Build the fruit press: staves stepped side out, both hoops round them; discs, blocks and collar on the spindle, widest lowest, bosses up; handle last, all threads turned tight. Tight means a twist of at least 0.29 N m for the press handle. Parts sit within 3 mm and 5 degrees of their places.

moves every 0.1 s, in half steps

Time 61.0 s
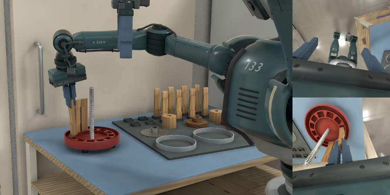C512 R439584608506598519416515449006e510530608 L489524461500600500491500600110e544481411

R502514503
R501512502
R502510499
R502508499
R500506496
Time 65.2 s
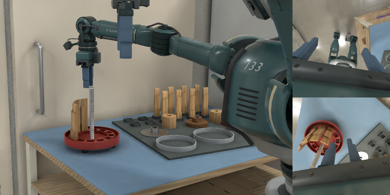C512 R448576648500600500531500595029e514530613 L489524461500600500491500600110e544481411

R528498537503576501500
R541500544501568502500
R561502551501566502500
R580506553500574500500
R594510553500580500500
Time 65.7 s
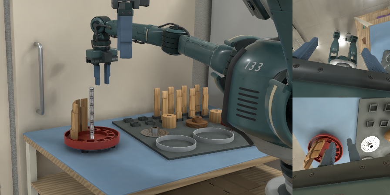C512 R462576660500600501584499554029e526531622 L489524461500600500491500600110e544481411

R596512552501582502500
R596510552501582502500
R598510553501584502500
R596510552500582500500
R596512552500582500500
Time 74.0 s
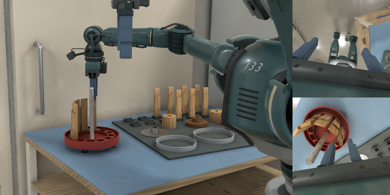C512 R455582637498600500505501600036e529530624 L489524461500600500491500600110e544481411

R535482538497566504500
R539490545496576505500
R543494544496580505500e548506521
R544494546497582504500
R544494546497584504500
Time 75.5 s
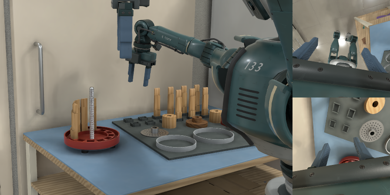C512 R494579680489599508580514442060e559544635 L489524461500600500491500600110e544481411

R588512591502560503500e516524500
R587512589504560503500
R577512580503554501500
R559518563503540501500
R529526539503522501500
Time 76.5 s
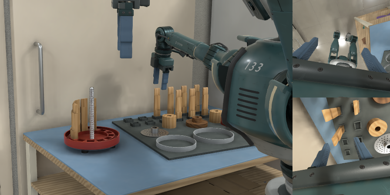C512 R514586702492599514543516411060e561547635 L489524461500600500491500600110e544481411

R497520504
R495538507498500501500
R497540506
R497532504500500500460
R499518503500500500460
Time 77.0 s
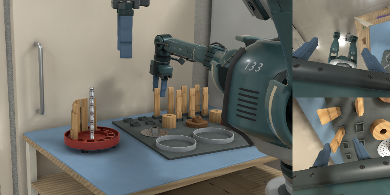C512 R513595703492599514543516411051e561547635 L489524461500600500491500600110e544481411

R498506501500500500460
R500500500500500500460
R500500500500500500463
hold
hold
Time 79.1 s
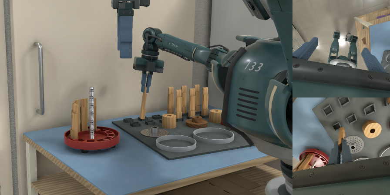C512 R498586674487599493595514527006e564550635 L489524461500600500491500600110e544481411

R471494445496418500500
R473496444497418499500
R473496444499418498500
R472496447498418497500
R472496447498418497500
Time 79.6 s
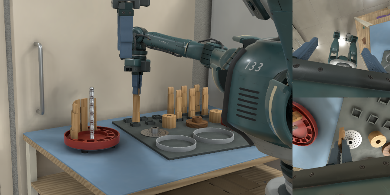C512 R491585659498599485548514586006e558544635 L489524461500600500491500600110e544481411

R473496448498420497500
R473494448497420499500
R473494448497420499500
R473496448499420498500e468474493 Le498500501
R472496449500420496500
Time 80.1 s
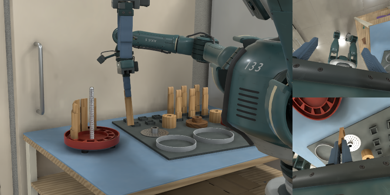C512 R483584645511599488475514596006e550539633 L489524461500600500491501600110e544481411

R473492451499420498500
R473496451498420497500
R471496452499418498500
R470496450499418498500
R470496450500420500500
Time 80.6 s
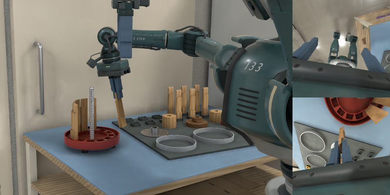C512 R476583631518598500416515551006e541533630 L489524461500600500491500600110e544481411

R470496450500418500500
R468496451502420499500e473478485
R466496452502420499500
R465494451500418500500
R468496451500418500500
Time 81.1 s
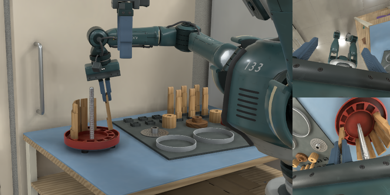C512 R467582618512598514404515478006e534528626 L489524461500600500491500600110e544481411

R467496450502418499500
R465496451502420499500
R464496449500420500500e478486485
R464498452500424500500e480484484
R454504466502442499500
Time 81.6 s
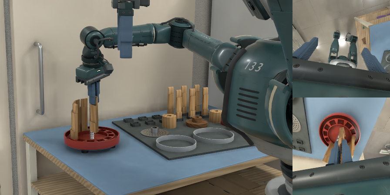C512 R457581605499598520443516419006e528525622 L489524461500600500491500600110e544481411

R447514484500464500500
R450518489500482500500
R463516491
R480510493
hold
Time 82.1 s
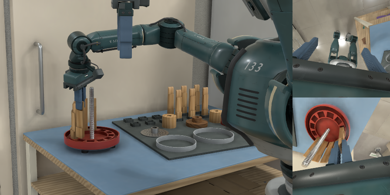C512 R447585602497598520453516413006e519525616 L489524461500600500491500600110e544481411

hold
hold
R500504504498500501500
R502508508498502501500
R503510505498502501500
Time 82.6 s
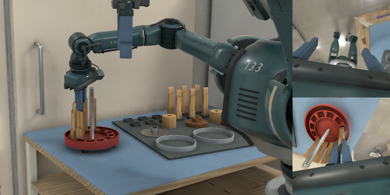C512 R448586603496598519452515413006e520525617 L489524461500600500491500600110e544481411

R501510502
R500508500
R501508497
R502506495
R503504496497500499500
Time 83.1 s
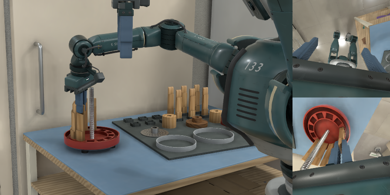C512 R448588602496598519452515413006e520526617 L489524461500600500491500600110e544481411

R501506506487500498500
R497506520476500495500
R495508524474500494500
R497510523479500496500
R499508514487500498500
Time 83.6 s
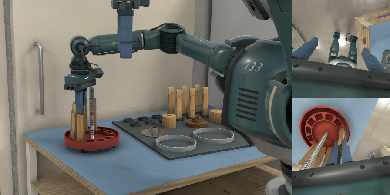C512 R447590607500600500452500412006e521529618 L489524461500600500491500600110e544481411

R499506507
R499504503
hold
hold
R499502503500500500520
hold
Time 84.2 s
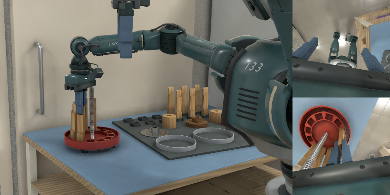C512 R447590608500600499453499412007e521530618 L489524461500600500491500600110e544481411

R500502500
hold
R500502500
hold
R500498500
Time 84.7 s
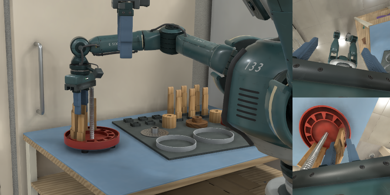C512 R447590608500600499453499412026e521530618 L489524461500600500491500600110e544481411

R500476500
R505454502501504502503
R531458510503526501500e533482518
R560478517503552501500
R579492522500570500500
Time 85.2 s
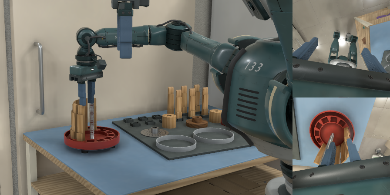C512 R454583610499600500436500423029e528527623 L489524461500600500491500600110e544481411

R587500524500576500500
R590502525500578500500
R590502525500578500500
R586500530500578500500
R581500537500576500500
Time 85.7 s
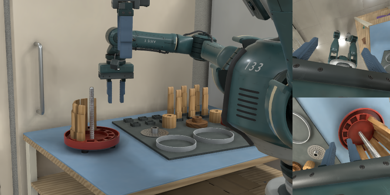C512 R477583617499600501401499484029e550538633 L489524461500600500491500600110e544481411

R577500551499568498500
R572502563499556498500
R565502583500546500500
R560502599500542500500
R560502606499540498500e549516498
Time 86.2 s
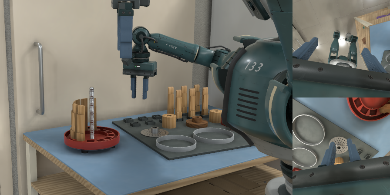C512 R496583637499600500407499536029e568552635 L489524461500600500491500600110e544481411

R556502608499538498500e543492499
R556502611502538499500e534484499
R555500609502538499500e527484499
R556500611502538499500e513490499
R555500609505538497500e498494501
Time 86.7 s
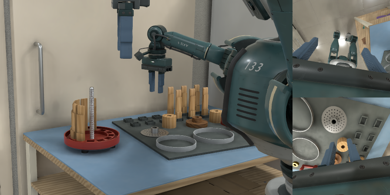C512 R512583666500600500426500567029e576549634 L489524461500600500491500600110e544481411

R559500614517540481500e477484504
R562500614530538463500e455476505
R560498606533534452500e437474503
R555498590531530453500
R540510558520518470500
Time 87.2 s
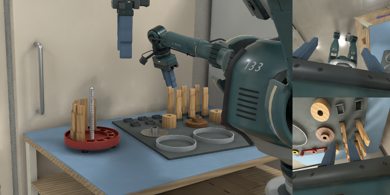C512 R528584695532593516454501589029e564544635 L489524461500600500491500600110e544481411

R520520528509506488500
R508514509
R501506502
hold
hold
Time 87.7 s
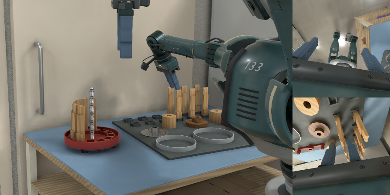C512 R531587698538591519456500590029e562544635 L489524461500600500491500600110e544481411

R511516508
R523530512
R523536512
R514532508501498502471
R506518503
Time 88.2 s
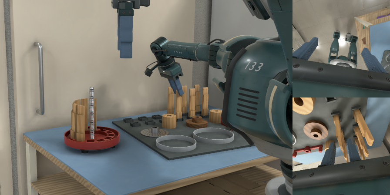C512 R535594701537591519456499590029e565544635 L489524461500600500491500600110e544481411

R503506501
hold
hold
hold
hold
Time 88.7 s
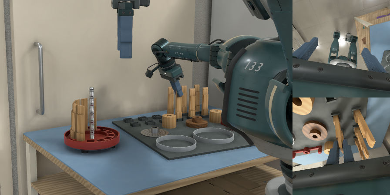C512 R535594701537591519456499590007e566544635 L489524461500600500491500600110e544481411

hold
R500496500
R499476498
R495456496500496500500
R479456487503468501500
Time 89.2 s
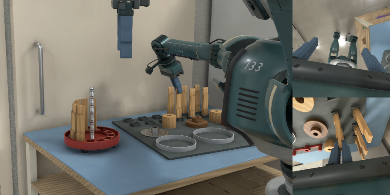C512 R535589700536591520454499589006e566544635 L489524461500600500491500600110e544481411

R462468478504438500500e553512496
R456474470507424501500e560514496
R452476467505420502500e558512493
R448478465505420502500e551508492
R447480463505422502500e543508492
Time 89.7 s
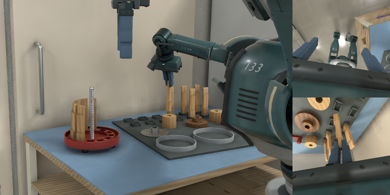C512 R523581693513589544409493540006e581547634 L489524461500600500491500600110e544482411

R445484460504428503500e535508492
R442488454502434503500e524508493
R429494443502438503500e510506497
R416500428500440504500e496506500
R406504418501438506500e488506502
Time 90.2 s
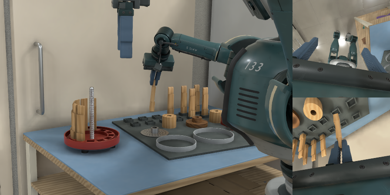C512 R505579678481587545403490479006e585549633 L489523461500600500491500600110e544481411

R402508411499436507500e480500505
R403510410498436505500e473498506
R403510410500436504500e467494507
R405508409501438506500e464496506
R411508410499440507500
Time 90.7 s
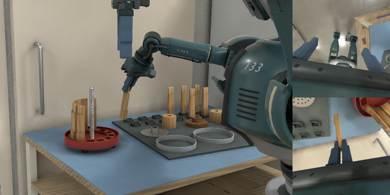C512 R479581653454585526432486428006e577548634 L489524461500600500491500600110e544481411

R425510423498452505500
R446514441499468503500
R465514453501484502500
R479512466
R490508483
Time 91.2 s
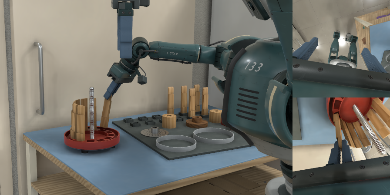C512 R465584638447584514454485412006e569546635 L489524461500600500491500600110e544481411

hold
R502502499498498501500
hold
R500500500
hold
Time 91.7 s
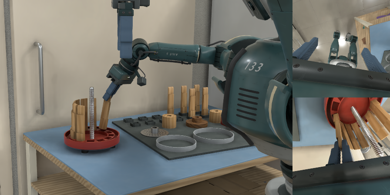C512 R465585637446583513455484412006e569546635 L489524461500600500491500600110e544481411

R496500505501502497500
R492500507
R494504506
R497506504
R500508500
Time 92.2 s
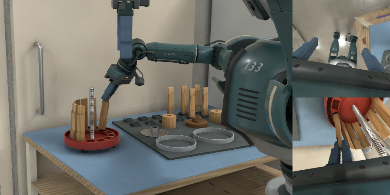C512 R464585638447584513454485413006e567545635 L489524461500600500491500600110e544481411

R500508500
R500508500
R501508502
R505506502
R507508501503500496500
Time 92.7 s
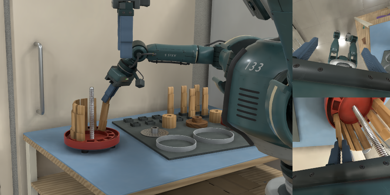C512 R464587638447583513454485412006e568545635 L489524461500600500491500600110e544481411

R496510497507502487500
R485512494510502476500
R477516492510500474500
R478520494508500477500
R485524497504500486500
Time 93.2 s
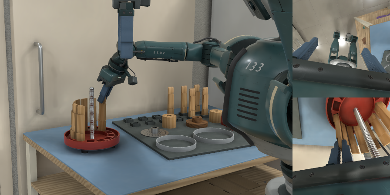C512 R460587636460590520453499412006e556543634 L490524461500600500491500600110e544481411

R492526502501500493500
R497528502500500496500
R499526503
hold
hold
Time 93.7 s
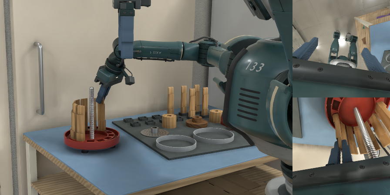C512 R459587635462590521452501412006e554542634 L490524461500600500491500600110e544481411

R503512505496500500500
R508500507494500506500
R514490508492500511500
R517484509493500516500
R516484507492500518500
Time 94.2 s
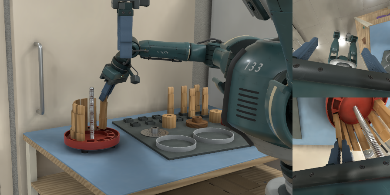C512 R462585637453587517453491412006e561544635 L489524461500600500491500600110e544481411

R516490507492500518500
R509494504495500512500
R503498501
hold
hold
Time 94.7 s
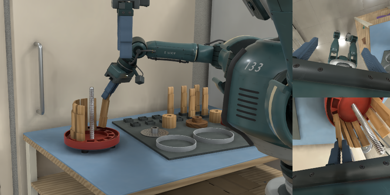C512 R464584638448584514453486413006e567545635 L489524461500600500491500600110e544481411

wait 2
R501506502497500502500
R504512503496498505500
R504514503
R500510500498500501500
R499508498
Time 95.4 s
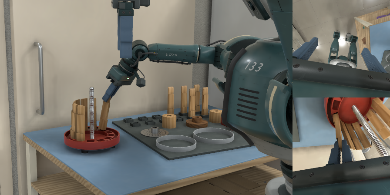C512 R464586638446583512454483413006e569545635 L489523461500600500491500600110e544481411

R502508499
R505506502
R505504502501500497500
R496504497505500488500
R484506493509500479500
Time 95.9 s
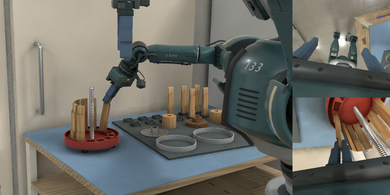C512 R464587638448584513454485412006e567545635 L489523461500600500491500600110e544481411

R478508489510500476500
R478510489509500479500
R485508494507500487500
R494506497
R497504499
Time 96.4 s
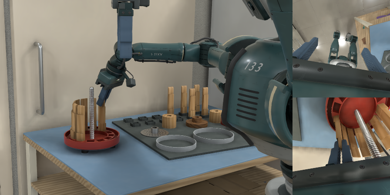C512 R460590636461590519453498412006e555543634 L489524461500600500491500600110e544481411

hold
R500502500500500500500
hold
R500502500500500500520
hold
hold
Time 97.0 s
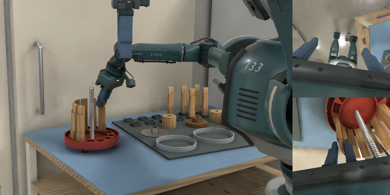C512 R460590636462590519453498412022e555543634 L489524461500600500491500600110e544481411

hold
R500496500
R507476496
R515456494500502500540
R518442499497512499540
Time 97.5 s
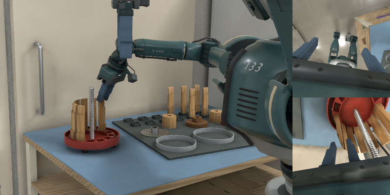C512 R462584635462590519451498413030e556543634 L489524461500600500491500600110e544481411

R515442510494526497540
R511464524489546497534
R512486537484566500500
R513498543481574504500
R514500545481574504500
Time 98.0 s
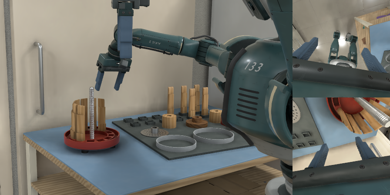C512 R466577644474594523414488450069e553542634 L489524461500600500491500600110e544481411

R515500547482574501500
R514502545482574501500
R515504542480574502500
R516502544481574504500
R514502545484568504500e484488495 Le498500501
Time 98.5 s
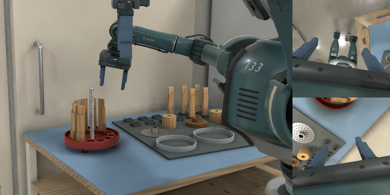C512 R470578656488597519403484520069e548541633 L489524461500600500491500600110e544481411

R514504549486562503500
R514506566489560509500
R519514583492558511500
R520514589495556512500
R519512583494552510500
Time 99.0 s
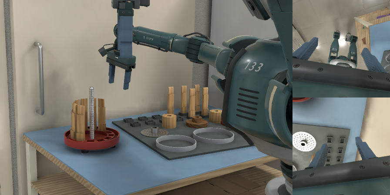C512 R474580676489598515430482569069e545539632 L489524461500600500491500600110e544481411

R512512558497536506500
R505514534500520504500
R502508515502508503500
hold
R500500500500500500500
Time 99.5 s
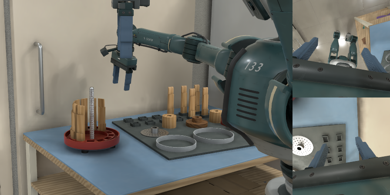C512 R475582682488598515441481578069e542539631 L489524461500600500491500600110e544481411

R500500500
hold
hold
B499499499
B497499497
B496498494
